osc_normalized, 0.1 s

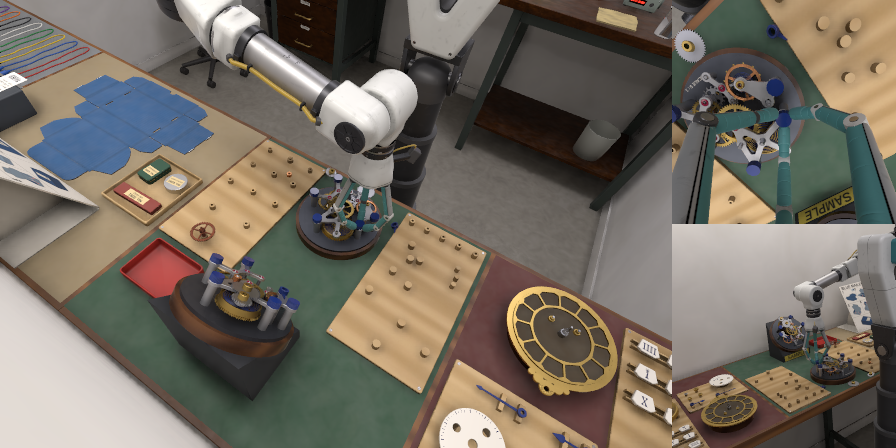R 368 25 938, 0 0 -100, 93 35 0, 15, tips 0 -14 198, 12 6 199, -11 7 199. Camera 827 175 1547, -56 -25 -79, -50 86 8

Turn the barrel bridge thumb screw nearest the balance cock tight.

[0.005, 0.000, 0.006, 0.000, 0.003, -0.310, 1.00, 0.000, 0.006, -0.006, -0.001, -0.006, -0.006, 0.012, -0.006, -0.006]
